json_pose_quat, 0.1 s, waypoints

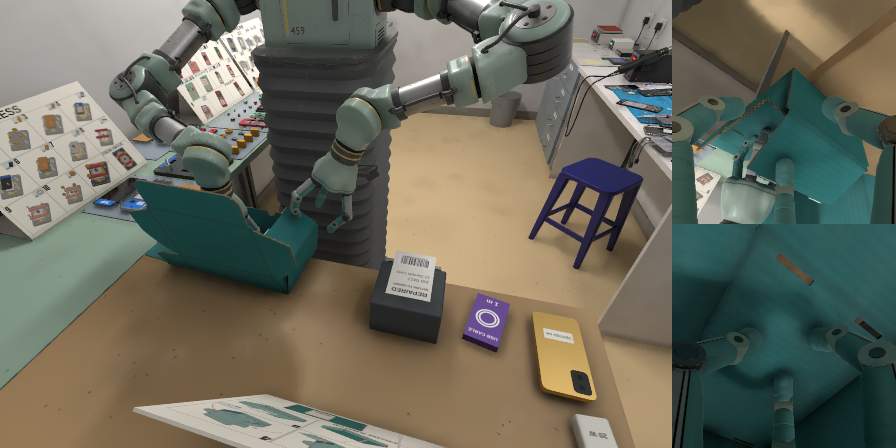R 473 -95 18, 1 0 -100, -100 -5 -1, 45, tips 0 -30 147, 26 15 146, -27 15 147. L 403 85 103, 9 -41 -91, 35 87 -36, 72, tips 0 44 147, 38 -23 147, -38 -21 146. Base. Camera 984 330 555, -75 -26 -61, -29 95 -4
{"right": {"position": [0.473, -0.095, 0.018], "rotation": [0.003, -0.725, 0.689, -0.001], "gripper": 0.045, "thumb": [0.000, -0.030, 0.147], "index": [0.026, 0.015, 0.146], "middle": [-0.027, 0.015, 0.147]}, "left": {"position": [0.403, 0.085, 0.103], "rotation": [0.081, 0.166, 0.962, -0.200], "gripper": 0.072, "thumb": [0.000, 0.044, 0.147], "index": [0.038, -0.023, 0.147], "middle": [-0.038, -0.021, 0.146]}, "base": [0.000, 0.000, 0.000]}

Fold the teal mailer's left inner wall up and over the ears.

{"right": {"position": [0.470, -0.096, 0.009], "rotation": [0.001, -0.721, 0.693, -0.001], "gripper": 0.051, "index": [0.027, 0.017, 0.148], "middle": [-0.031, 0.021, 0.149]}, "left": {"position": [0.404, 0.081, 0.092], "rotation": [0.167, 0.230, 0.913, -0.294], "thumb": [0.000, 0.044, 0.146], "index": [0.038, -0.022, 0.147], "middle": [-0.037, -0.023, 0.146]}, "base": [0.000, 0.000, 0.001]}
